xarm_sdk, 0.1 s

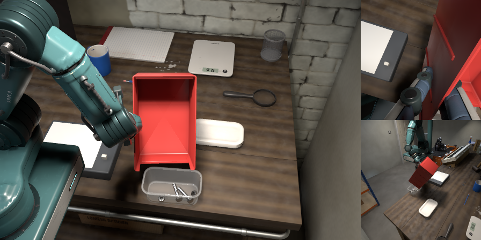R 236 293 224, -13 66 -74, 94 32 12, 0, tips 0 9 125, 10 22 132, -10 17 132. Camera 460 -301 897, -11 68 -72, 99 15 -1
arm.set_servo_cartesian([236.0, 293.2, 224.3, 170.4, -41.6, 115.0])
arm.set_gripper_position(0)
arm.move_thumb(0.0, 9.4, 124.6)
arm.move_index(9.7, 21.7, 132.5)
arm.move_middle(-9.7, 17.4, 132.2)

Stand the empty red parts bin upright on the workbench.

arm.set_servo_cartesian([229.0, 312.9, 226.6, 172.1, -33.1, 114.0])
arm.move_thumb(0.0, 50.8, 84.0)
arm.move_index(9.7, -28.8, 111.5)
arm.move_middle(-9.7, -29.6, 110.2)
